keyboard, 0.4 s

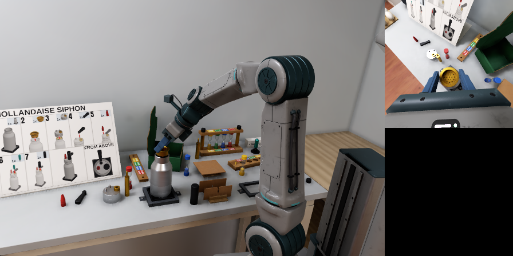R -68 484 1005, -53 82 22, 39 1 92, 49. Base. Camera 689, 3 38 93, 100 -7 0

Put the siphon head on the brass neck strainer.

> f17 x3
